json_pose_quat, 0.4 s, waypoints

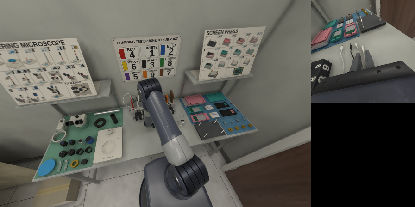R 401 -101 29, -8 -91 -40, -100 9 0, 16. Base. Head -12 48. Camera 18 137 762, 65 -14 -74, -21 -98 0
{"arm": {"position": [0.401, -0.101, 0.029], "rotation": [0.404, 0.565, -0.618, 0.367], "gripper": 0.016}, "base": [0.000, 0.000, 0.000], "head": [-0.210, 0.839]}

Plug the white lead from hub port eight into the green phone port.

{"arm": {"position": [0.396, -0.119, 0.028], "rotation": [0.398, 0.572, -0.615, 0.369]}, "head": [-0.211, 0.839]}
